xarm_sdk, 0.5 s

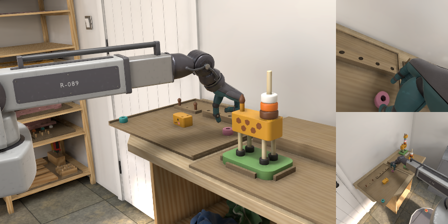R 751 33 69, 2 17 -99, 100 -9 0, 28, tips 15 15 122, 15 80 123, 6 36 86, -9 32 78, -18 32 70. Base. Camera 102 -1016 447, 37 89 -27, 91 -40 -6
arm.set_servo_cartesian([751.1, 33.3, 68.6, 179.8, -9.9, 84.7])
arm.set_gripper_position(257)
arm.move_thumb(14.9, 14.7, 122.1)
arm.move_index(15.2, 79.8, 123.0)
arm.move_middle(5.8, 35.9, 86.3)
arm.move_ring(-8.8, 31.5, 78.2)
arm.move_little(-18.2, 32.3, 69.9)
base.move(0.0, 0.0, 0.0)

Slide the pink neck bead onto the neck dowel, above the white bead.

arm.set_servo_cartesian([750.1, 32.7, 52.9, 179.8, -9.9, 85.2])
arm.set_gripper_position(255)
arm.move_thumb(15.0, 14.7, 122.3)
arm.move_index(15.1, 79.9, 123.0)
arm.move_middle(6.2, 35.7, 85.8)
arm.move_ring(-9.0, 31.6, 77.2)
arm.move_little(-17.6, 32.6, 69.8)
base.move(-0.1, -0.1, 0.0)
